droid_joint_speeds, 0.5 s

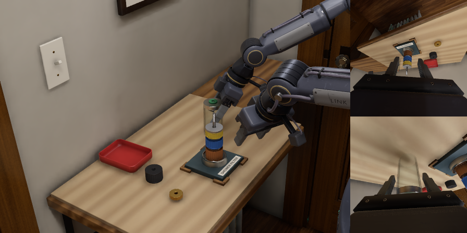R joints -23 34 -5 90 -17 33 -2, 581 -43 940, 44 24 -86, -48 87 0, 72. L joints -14 -14 -7 116 -6 52 -31, 383 200 1053, 44 -32 -84, 59 81 0, 48. Torso joints 436. Camera 92 1058 1627, 43 -76 -50, -88 -47 -5

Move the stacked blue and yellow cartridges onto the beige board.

[-0.03, -0.12, 0.00, 0.04, 0.00, 0.09, 0.00, 0.34, 0.00, 0.00, 0.00, 0.00, 0.00, 0.00, 0.00, 0.56, 0.000]
